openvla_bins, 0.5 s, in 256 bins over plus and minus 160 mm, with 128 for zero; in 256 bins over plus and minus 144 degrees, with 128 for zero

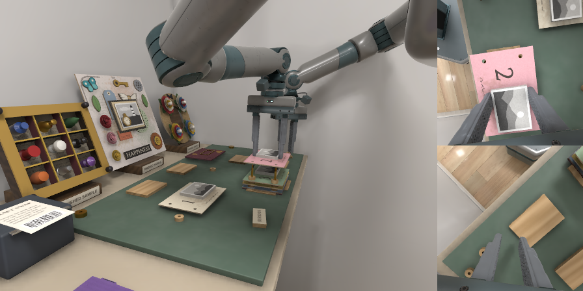R 258 15 1037, -3 98 21, -95 4 -30, 32. L 145 22 794, -3 98 22, -94 -10 34, 63. Base. Camera 295, 3 -98 -22

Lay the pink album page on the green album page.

150 122 194 127 161 135 64 128 128 128 128 128 128 116 128 128 128
